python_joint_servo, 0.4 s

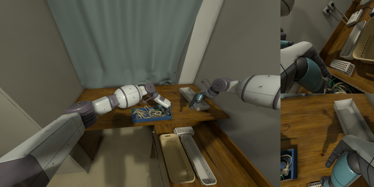R joints 117 66 -116 91 -80 52 -126, 717 -405 237, -26 52 -82, 83 -31 -46, 13, tips 21 34 153, 23 81 155, 8 54 93. L joints 85 13 -80 68 -65 59 96, 711 -214 177, 8 -31 -95, 49 84 -24, 0, tips 18 -47 153, 26 -59 153, 9 -56 78. Torso joints 520. Base. Head 0 36. Camera 174 -2 750, 81 0 -58, 0 -100 0
right.servo_j([2.043, 1.148, -2.032, 1.585, -1.388, 0.904, -2.204])
right.gripper.move(0.013)
right.move_thumb(0.021, 0.034, 0.153)
right.move_index(0.023, 0.081, 0.155)
right.move_middle(0.008, 0.054, 0.093)
left.servo_j([1.491, 0.221, -1.390, 1.191, -1.127, 1.038, 1.680])
left.gripper.move(0.000)
left.move_thumb(0.018, -0.047, 0.153)
left.move_index(0.026, -0.059, 0.153)
left.move_middle(0.009, -0.056, 0.078)
torso.move(0.520)
base.move(0.000, 0.000, 0.000)
head.move(0.002, 0.621)

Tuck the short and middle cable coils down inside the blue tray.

right.servo_j([2.042, 1.148, -2.032, 1.583, -1.386, 0.903, -2.207])
right.gripper.move(0.014)
right.move_index(0.023, 0.082, 0.155)
left.servo_j([1.419, 0.350, -1.396, 1.385, -1.183, 0.651, 2.072])
left.move_thumb(0.024, -0.075, 0.142)
left.move_index(0.031, -0.033, 0.140)
base.move(0.000, 0.000, 0.001)
